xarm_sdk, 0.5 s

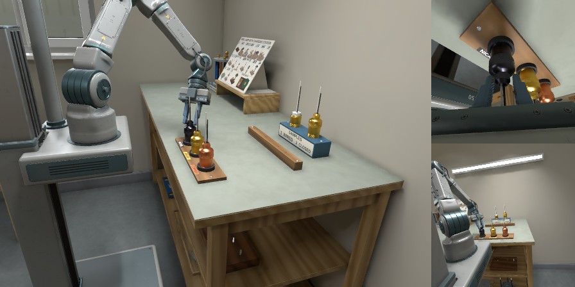R 390 19 100, -30 -40 -87, 80 -60 0, 31. Base. Camera 155 -950 432, 30 87 -39, 95 -32 2
arm.set_servo_cartesian([389.6, 19.1, 100.0, 180.0, 29.9, 53.3])
arm.set_gripper_position(237)
base.move(0.0, 0.0, 0.0)

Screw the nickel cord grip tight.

arm.set_servo_cartesian([388.6, 19.1, 96.3, 179.8, 29.8, 85.4])
arm.set_gripper_position(113)
